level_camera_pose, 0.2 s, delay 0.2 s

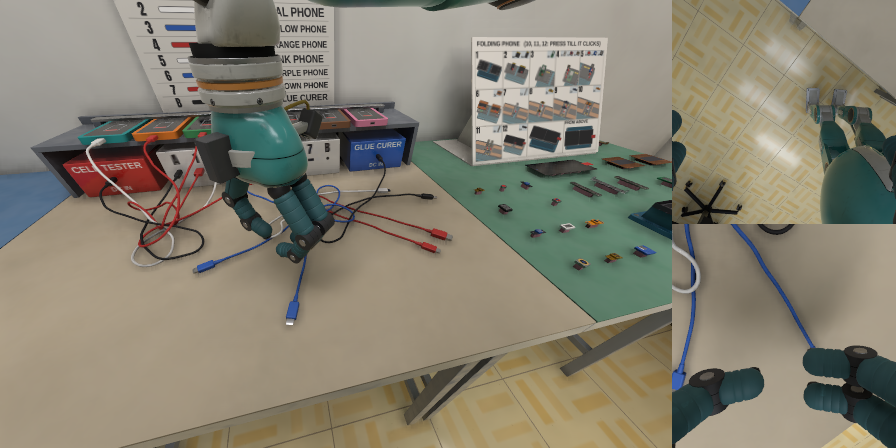R -67 183 191, 0 100 1, 85 0 -52, 22, tips 0 -20 129, 12 19 130, -12 19 130. L -401 -234 -157, 0 100 0, 70 0 72, 126, tips 0 75 145, 12 -74 147, -12 -74 147. Base. Head -46 39. Camera 256, 0 63 78, 100 0 0
R483546298500600501585500448022t500500500i500500500m500500500 L400441211500600500570500572126t500500500i500500500m500500500 B500500500 E500500

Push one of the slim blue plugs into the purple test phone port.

R488550286501600501599500488022 E501500
